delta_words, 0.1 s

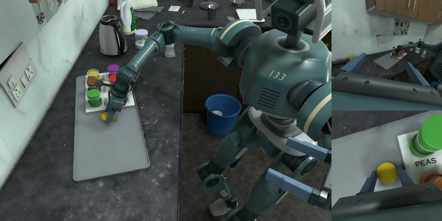R -253 770 829, -45 89 -9, -21 0 98, 56. L 224 412 318, -79 7 61, 61 16 78, 110. Base. Camera 1652, -1 67 74, 100 1 0

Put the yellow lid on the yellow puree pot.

R up 2 tipaway 0 close 2 L right 0 B500500500
